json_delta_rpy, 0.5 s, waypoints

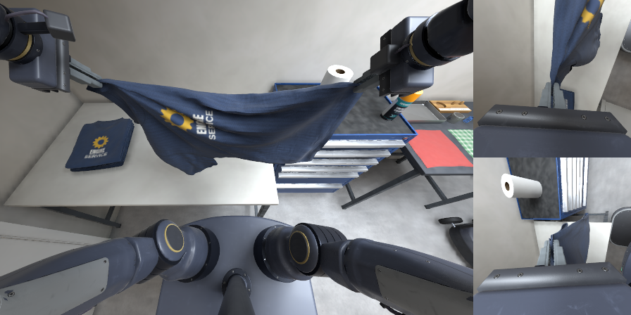R 381 -290 1370, 55 0 -84, -84 1 -55, 6. L 382 325 1381, 57 0 -82, -82 0 -57, 4. Base. Head 0 57. Camera 41 0 1587, 54 0 -84, 0 -100 0

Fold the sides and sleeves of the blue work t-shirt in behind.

{"right": {"position": {"x": -3.5, "y": -8.0, "z": 10.1}, "rotation": {"roll": -0.1, "pitch": -0.8, "yaw": 0.4}, "grip": 0.05}, "left": {"position": {"x": -2.6, "y": 2.1, "z": 0.1}, "rotation": {"roll": 0.0, "pitch": 0.3, "yaw": 0.0}, "grip": 0.00}, "base": {"forward": 0.0, "left": 0.1, "turn_left": 0.0}}
